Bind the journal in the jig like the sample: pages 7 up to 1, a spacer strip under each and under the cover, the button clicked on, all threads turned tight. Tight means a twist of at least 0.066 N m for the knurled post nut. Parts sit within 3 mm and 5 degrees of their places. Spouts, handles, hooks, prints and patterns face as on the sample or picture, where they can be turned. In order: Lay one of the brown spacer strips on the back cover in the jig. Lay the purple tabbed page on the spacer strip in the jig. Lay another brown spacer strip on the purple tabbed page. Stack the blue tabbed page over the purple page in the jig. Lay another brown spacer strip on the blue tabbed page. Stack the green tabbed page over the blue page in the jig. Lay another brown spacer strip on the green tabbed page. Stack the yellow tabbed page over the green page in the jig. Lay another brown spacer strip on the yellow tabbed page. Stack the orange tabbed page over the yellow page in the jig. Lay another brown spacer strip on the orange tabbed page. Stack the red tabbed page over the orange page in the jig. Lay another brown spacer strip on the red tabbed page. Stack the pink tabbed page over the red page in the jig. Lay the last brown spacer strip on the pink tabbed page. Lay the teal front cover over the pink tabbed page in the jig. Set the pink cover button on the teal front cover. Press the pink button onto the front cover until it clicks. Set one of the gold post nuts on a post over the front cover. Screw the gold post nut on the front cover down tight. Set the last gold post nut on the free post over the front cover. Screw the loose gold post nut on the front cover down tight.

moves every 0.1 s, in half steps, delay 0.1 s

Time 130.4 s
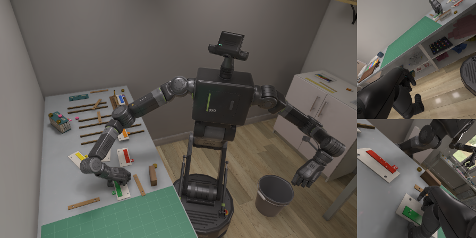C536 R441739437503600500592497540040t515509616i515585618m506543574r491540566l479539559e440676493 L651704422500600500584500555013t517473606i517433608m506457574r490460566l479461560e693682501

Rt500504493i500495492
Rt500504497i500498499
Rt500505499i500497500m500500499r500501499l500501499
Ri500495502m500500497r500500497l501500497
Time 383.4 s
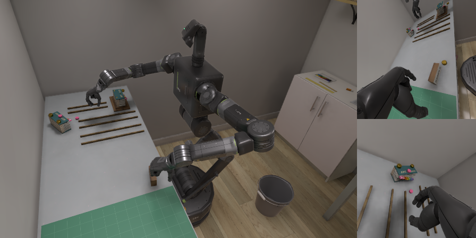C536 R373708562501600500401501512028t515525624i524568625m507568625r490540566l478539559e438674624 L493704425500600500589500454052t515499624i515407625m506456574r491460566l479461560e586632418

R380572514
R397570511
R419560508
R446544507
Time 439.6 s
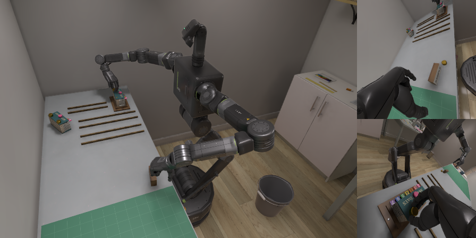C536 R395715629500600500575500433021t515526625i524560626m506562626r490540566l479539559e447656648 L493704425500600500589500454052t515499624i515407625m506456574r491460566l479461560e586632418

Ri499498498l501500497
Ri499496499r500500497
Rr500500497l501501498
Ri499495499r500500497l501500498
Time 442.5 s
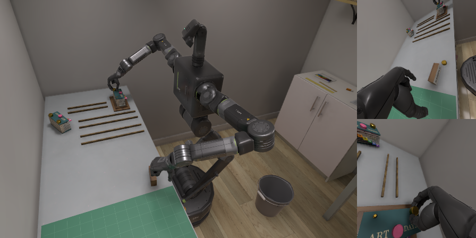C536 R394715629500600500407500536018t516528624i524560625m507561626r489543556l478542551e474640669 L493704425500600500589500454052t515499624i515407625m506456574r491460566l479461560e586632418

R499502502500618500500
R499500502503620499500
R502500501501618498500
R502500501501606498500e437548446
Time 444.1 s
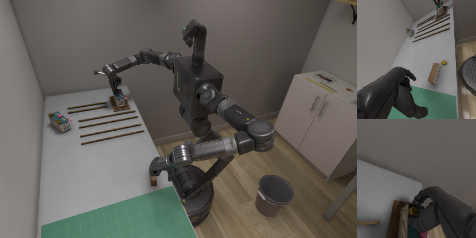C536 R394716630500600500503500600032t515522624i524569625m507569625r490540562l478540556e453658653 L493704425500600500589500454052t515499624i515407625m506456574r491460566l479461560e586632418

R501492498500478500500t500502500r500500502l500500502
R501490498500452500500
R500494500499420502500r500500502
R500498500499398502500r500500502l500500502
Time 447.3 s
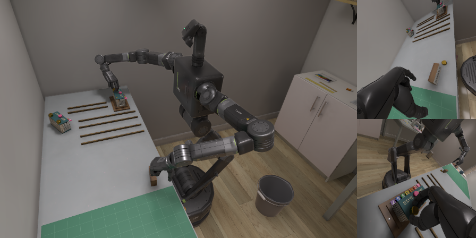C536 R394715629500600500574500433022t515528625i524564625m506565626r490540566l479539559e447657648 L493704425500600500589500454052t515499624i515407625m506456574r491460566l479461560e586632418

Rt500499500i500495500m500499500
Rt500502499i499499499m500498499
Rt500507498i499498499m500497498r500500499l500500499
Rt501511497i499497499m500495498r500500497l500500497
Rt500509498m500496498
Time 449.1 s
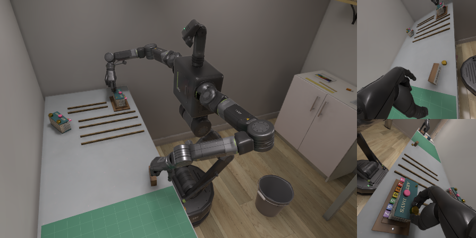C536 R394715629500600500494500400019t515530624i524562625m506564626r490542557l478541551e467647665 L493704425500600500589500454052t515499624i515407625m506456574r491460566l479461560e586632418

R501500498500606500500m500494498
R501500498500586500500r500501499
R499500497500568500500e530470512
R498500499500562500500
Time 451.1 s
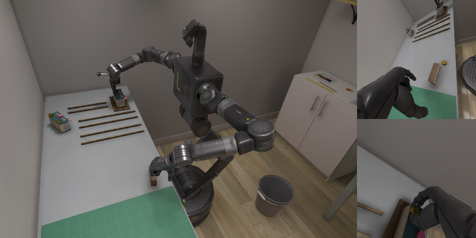C536 R393716629499600500488500599018t515530624i524562625m506564626r490543556l478542551e454659654 L493704425500600500589500454052t515499624i515407625m506456574r491460566l479461560e586632418

R501500498501522498500t500501500i500499500m500499500
Rt500499500i500501500m500501500
Rt500498500i500501500m500501500
Rt500498500i500502500m500502500
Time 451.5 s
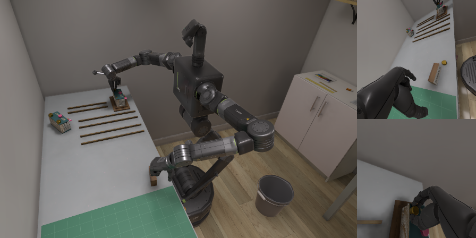C536 R393716628500600500503500600022t515528624i524564625m506566626r490543556l478542551e453660652 L493704425500600500589500454052t515499624i515407625m506456574r491460566l479461560e586632418

Rt500497500i500503500m500502500
Ri499504500m500503500
Rt500498500i500504500r500499501l500499501
Rm500502499r500499502l500499504
Rr500498506l500499503
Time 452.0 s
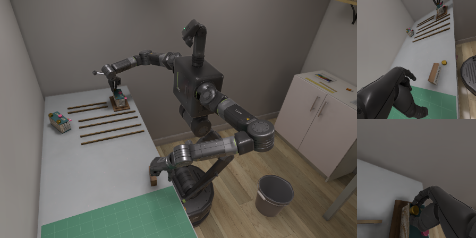C536 R393716628500600500503500600028t515525624i524568626m506569626r490542557l478541552e453660652 L493704425500600500589500454052t515499624i515407625m506456574r491460566l479461560e586632418

R502496501500492500500r500499504l501499506
R505492503500476500500r500497504
R506490505500450500500m501500500r500498503l501499504
R503494504498418499500r500499503
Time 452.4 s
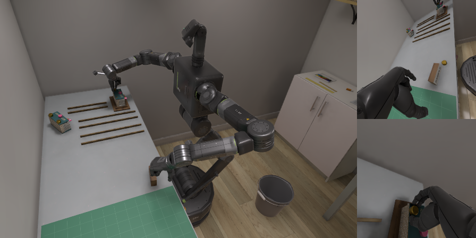C536 R394715629500600500492500600029t515525624i524569626m506569625r490539562l479540558e456658655 L493704425500600500589500454052t515499624i515407625m506456574r491460566l479461560e586632418

R502496501498394499500
R502498501499386502500
R500498500499382502500r500501501
R500498500497382501500r500501501
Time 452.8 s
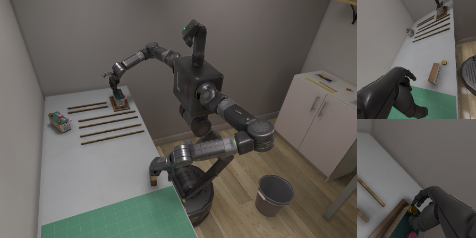C536 R394714629500600500428500569029t515525624i524569626m507569625r490539564l479539559e469645666 L493704425500600500589500454052t515499624i515407625m506456574r491460566l479461560e586632418

R498498499497390501500r500501501
R498498499497404501500
R498500499498420499500
R498498499498428499500
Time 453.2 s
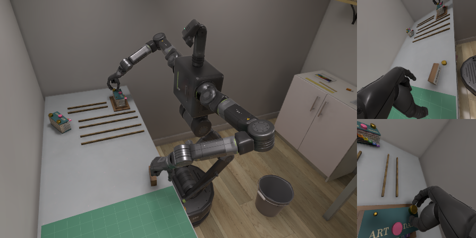C536 R395715629501600500400501504029t515525624i524569626m507569625r490540565l479539559e478634670 L493704425500600500589500454052t515499624i515407625m506456574r491460566l479461560e586632418

R496498500497436501500
R496498500499442502500
R497498501499446502500
R498498499499446502500
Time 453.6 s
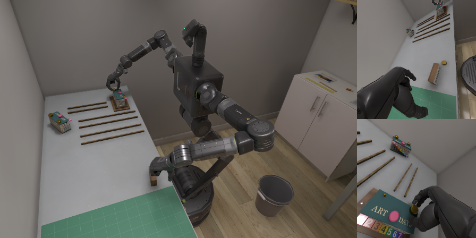C536 R395714629501600500408501462030t515525624i524569626m507569625r490540566l479539559e478632670 L493704425500600500589500454052t515499624i515407625m506456574r491460566l479461560e586632418

R498500499499442502500
R497500496500436500500
R499498497500434500500
R499498497498426499500
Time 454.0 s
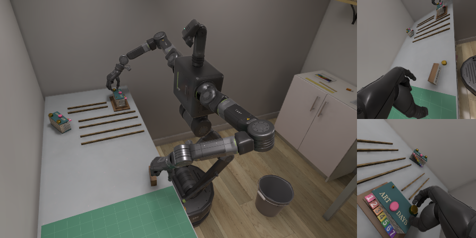C536 R394714629501600500431501428030t515525624i524569626m507569625r490540566l479539559e476637669 L493704425500600500589500454052t515499624i515407625m506456574r491460566l479461560e586632418

R499498497500410500500
R497500496499392502500
R497500496499382502500
R498500499500380500500e416564435
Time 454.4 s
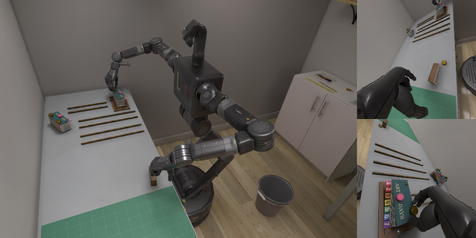C536 R394714629500600500489500401030t515525624i524569626m507569625r490540566l479539559e464649663 L493704425500600500589500454052t515499624i515407625m506456574r491460566l479461560e586632418

R498500499500384500500
R498498499503390499500
R501500498503416499500
R500498500503446499500
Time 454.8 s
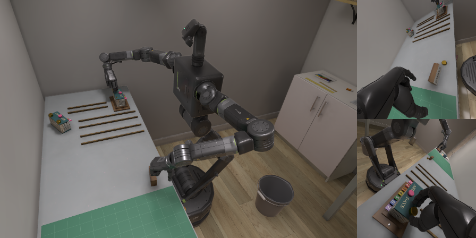C536 R394714629500600499562499421030t515525624i524569626m507569625r490540566l479539559e449657650 L493704425500600500589500454052t515499624i515407625m506456574r491460566l479461560e586632418

R502504501503472499500e482496482
R502506501t500504500i500495500m500496500
R501504503502500501500t500505500i500494500m500495500
Rt500502500i500494500m500495500
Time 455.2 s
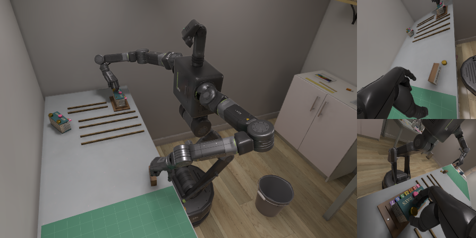C536 R394715629501600500575499433026t515526624i524567626m507567625r490540566l479539559e447656648 L493704425500600500589500454052t515499624i515407625m506456574r491460566l479461560e586632418

R500500500t500499500i500494500m500495500
Ri500494500m500495500
Rm500501500
Rt501506499i499498499m499499499
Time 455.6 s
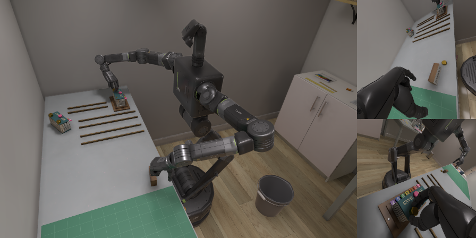C536 R394715629500600500574500433021t514525625i524560626m507563626r490540566l479539559e447656648 L493704425500600500589500454052t515499624i515407625m506456574r491460566l479461560e586632418

Rt501511497i499498498m499497498r500500498l500500498
Rt501510498r500500497
Rt501508499i499497499m500497499l501500497
Rt501507499i499496499r500500497
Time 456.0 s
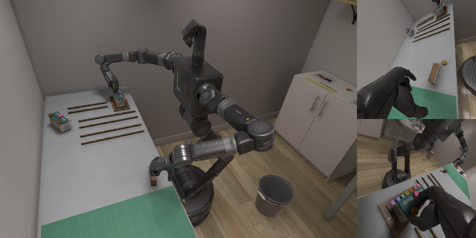C536 R394715629500600500574500433019t515528624i524561625m506563625r491540563l479539557e447656648 L493704425500600500589500454052t515499624i515407625m506456574r491460566l479461560e586632418

Rr500500497l501501498
Rt500508498l500500498
Rr499500497l500500498
R499500497500512500500l500500498
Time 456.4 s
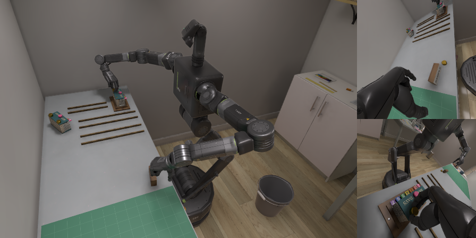C536 R394715629500600500574500433019t515528624i524561625m506563625r490540560l479539555e447656648 L493704425500600500589500454052t515499624i515407625m506456574r491460566l479461560e586632418

R499502497500530500500r500501498l500501498
R499502497500562500500
R499502497502590501500t501509498i499496499m500496499r500501498l500501498
R499500497500610500500t501510498i499495499
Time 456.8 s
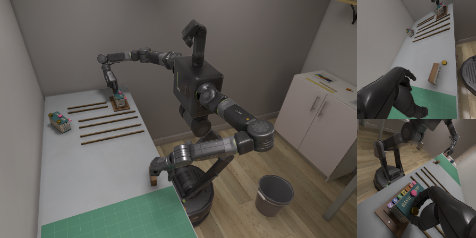C536 R394716629500600501544501410019t514528624i524561625m506563625r490541558l479540552e454655655 L493704425500600500589500454052t515499624i515407625m506456574r491460566l479461560e586632418

R499500497500618500500t501511497m500495498r499501499l500501499
R499500497500620500500i499495498l500501499
R499502497500618500500r500502499
R498502499499606502500
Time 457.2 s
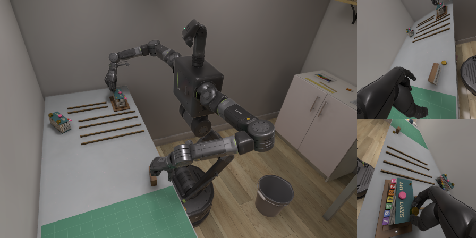C536 R394716628501600501464502407019t514528624i524560625m506563625r490542556l478542551e470644667 L493704425500600500589500454052t515499624i515407625m506456574r491460566l479461560e586632418

R498502499499584502500
R496502498499568502500
R496502498500564500500
R497500501500560500500
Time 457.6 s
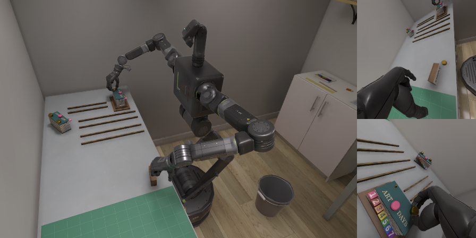C536 R394716628500600501422501438019t514528624i524561625m506563625r490543556l478542551e477635670 L493704425500600500589500454052t515499624i515407625m506456574r491460566l479461560e586632418

R498500499500556500500e510486502
R498502499500554500500
R496502498500556500500
R497502501500560500500
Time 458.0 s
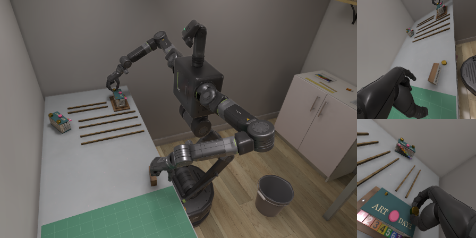C536 R394716628500600501404500471018t514529624i524561625m506563625r490543556l478542551e478633670 L493704425500600500589500454052t515499624i515407625m506456574r491460566l479461560e586632418

R497502501500568500500
R496502500500576500500
R496500500500586500500
R496500503500602500500
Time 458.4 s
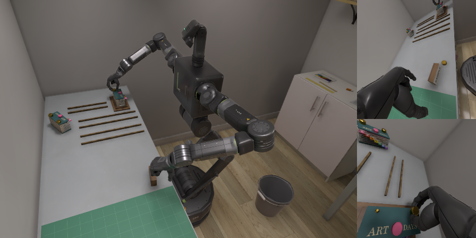C536 R394716628500600500402500522018t514529624i524561625m506563625r490543556l478542551e475638669 L493704425500600500589500454052t515499624i515407625m506456574r491460566l479461560e586632418

R496502503501614498500
R496502503501620498500
R497502501503618499500e425576444
R499500502503618499500
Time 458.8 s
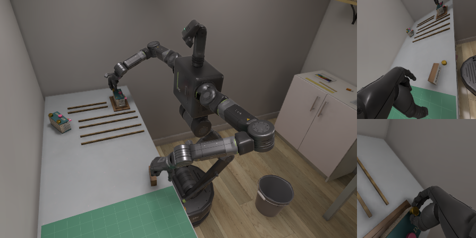C536 R393716629499600499448500585019t514528624i524561625m506563625r490543556l478542551e462653662 L493704425500600500589500454052t515499624i515407625m506456574r491460566l479461560e586632418

R499500502501602498500
R502502501501576498500
R500500500501546498500t501505499i500498499m500497499
R500500500501520498500t501500500i500501500m500499500
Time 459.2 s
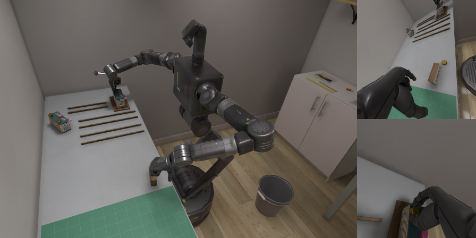C536 R393716629499600500501500600019t514528624i524561625m506563625r490543556l478542551e453661653 L493704425500600500589500454052t515499624i515407625m506456574r491460566l479461560e586632418

Rt500499500m500501500
Rt500498500i500502500m500502500
Rt500498500i500502500m500502500
Rt500497500i500503500m500503500
R500500500t500498500i500504500r500500501l500500501
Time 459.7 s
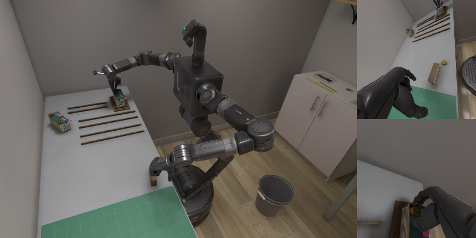C536 R393716629500600500503500600025t514525624i524564625m506566625r490543556l478542551e453661652 L493704425500600500589500454052t515499624i515407625m506456574r491460566l479461560e586632418

Rt501499500i500504500m500502500r500498504l500498504
R502496501500492500500i500503500m500502500r500499503l500499503
R506492501500474500500i500502500r500498506l501498505
R506490501500446500500l501500503
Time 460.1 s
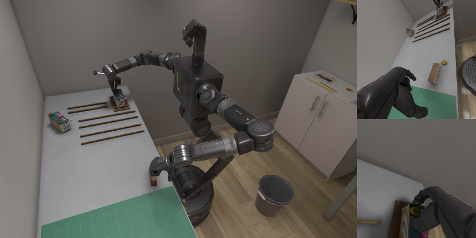C536 R394715629500600500496500600029t514524624i524568625m506569625r490541560l478540555e454660654 L493704425500600500589500454052t515499624i515407625m506456574r491460566l479461560e586632418

R504494500498416499500r500500504l500500503
R502498501498394499500r500500502l500500502
R502498501500384500500r500500502
R500498500500382500500r500500502l500500501
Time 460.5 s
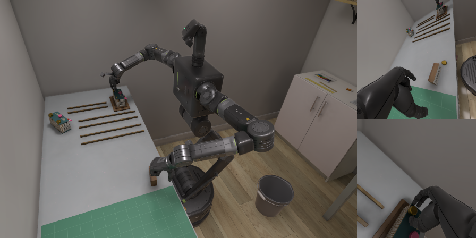C536 R394715629500600500434500575030t514524624i524569625m506569625r490540564l478540558e466649664 L493704425500600500589500454052t515499624i515407625m506456574r491460566l479461560e586632418

R499498497498382499500r500500502l500500501
R499500497498390499500
R498498499497410501500
R497498501497420501500
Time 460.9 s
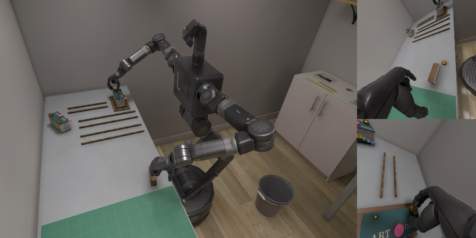C536 R395715629501600501400501510030t514524624i524569625m506569625r490540566l478540559e477635670 L493704425500600500589500454052t515499624i515407625m506456574r491460566l479461560e586632418

R497498501497430501500l501499501
R497498501499438502500
R497498501499444502500
R497498501500446500500
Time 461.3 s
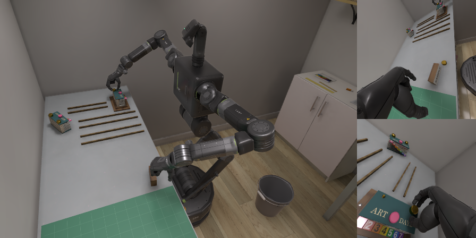C536 R395715629500600500406501465030t514524624i524569625m506569625r490540566l479539560e478631670 L493704425500600500589500454052t515499624i515407625m506456574r491460566l479461560e586632418

R496498500500448500500
R497500496500444500500
R499500497500438500500
R500500496498434499500
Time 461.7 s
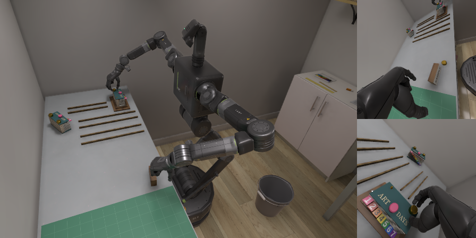C536 R394715629500600501426501432030t514524624i524569625m506569625r490540566l479539560e477635670 L493704425500600500589500454052t515499624i515407625m506456574r491460566l479461560e586632418

R499498497497428501500
R499498497499408502500
R496498498500390500500
R497500496500382500500
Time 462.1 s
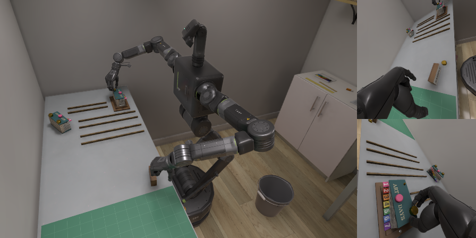C536 R394714629500600500479500402030t514524624i524569625m506569625r490540566l479539560e468646666 L493704425500600500589500454052t515499624i515407625m506456574r491460566l479461560e586632418

R499502497500382500500
R500500500502382501500e411552427
R498498499503392499500
R498496499503418499500
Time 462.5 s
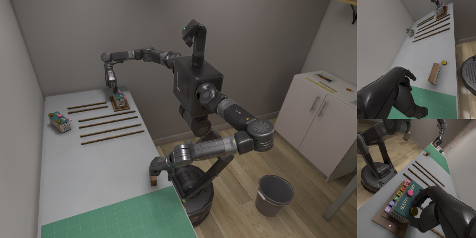C536 R394715629499600499555499417030t514524624i524569625m506569625r490540566l479539560e452657653 L493704425500600500589500454052t515499624i515407625m506456574r491460566l479461560e586632418

R501500498503446499500
R502504501503474499500
R501508503503490499500t501503500i500497500m500497500
Rt501504500i500496500m500496500
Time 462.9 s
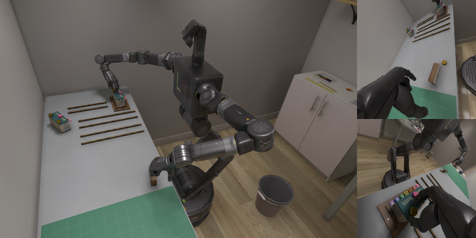C536 R394715629500600500574499433029t515525624i524568625m506568625r490540566l479539560e447658647 L493704425500600500589500454052t515499624i515407625m506456574r491460566l479461560e586632418

Rm500496500
Rt500503500i500496500m500496500
Rt500498500i500496500m500496500
Ri500496500m500496500
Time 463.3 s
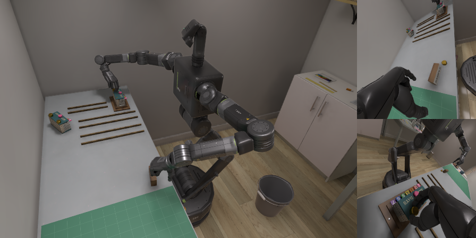C536 R394716629500600500574500433022t515527624i524563625m506564625r490540566l479539560e447658647 L493704425500600500589500454052t515499624i515407625m506456574r491460566l479461560e586632418

Ri500496500m500501500
Ri500496500
Rt500503500i499499500m500498500
Rt501508499i499498499m500495499r500500498l500501498
Rt501510498i499497498m500494498r500500497l501500497
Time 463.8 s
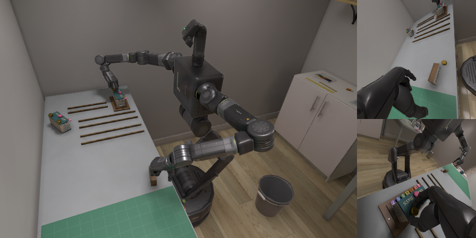C536 R394716629500600500574500433020t515527624i524561626m506563626r490540566l479539559e447658647 L493704425500600500589500454052t515499624i515407625m506456574r491460566l479461560e586632418

Rt500507498l501500497
Rt500506499r500500497l501500497
Rr500500497
Rl500500498
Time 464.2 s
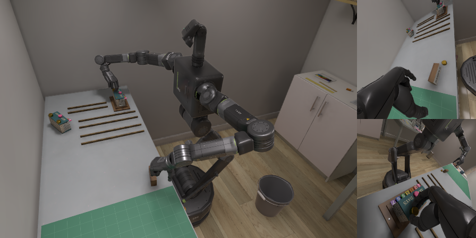C536 R394716629500600500574500433019t515528624i524561625m506563625r491540562l480539556e447658647 L493704425500600500589500454052t515499624i515407625m506456574r491460566l479461560e586632418

Rr499500497l500500498
hold
Rr500500497l500501498
R498498499499512502500
R498498499499528502500
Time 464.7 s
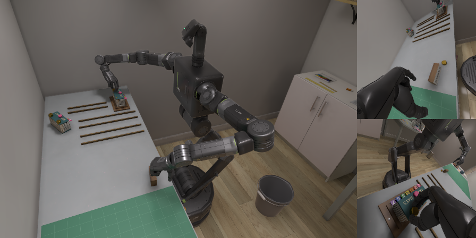C536 R394716629500600500573500431019t515528624i524561625m506563625r490540558l479540553e448658648 L493704425500600500589500454052t515499624i515407625m506456574r491460566l479461560e586632418

R499500497499554502500r500501499l500501499
R499500497500582500500
R500498500498600499500t501508498
R500498500498604499500t501509497m499495498r499501499l500501499
